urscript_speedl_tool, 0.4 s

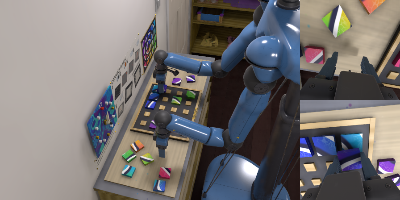R -1 1240 1337, 1 100 0, 19 0 98, 50. L -5 1239 895, 0 100 1, 24 -1 97, 60. Base. Camera 1299, -4 71 71, 100 6 0

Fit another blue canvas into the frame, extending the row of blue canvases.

speedl(in_tool([0.070, -0.249, 0.000, -0.02, 0.00, 0.15]), a=5) # right
rq_move(134) # right
speedl(in_tool([-0.020, -0.226, 0.000, 0.01, -0.01, -0.07]), a=5) # left
rq_move(91) # left
set_base([0.000, 0.000, 0.000])
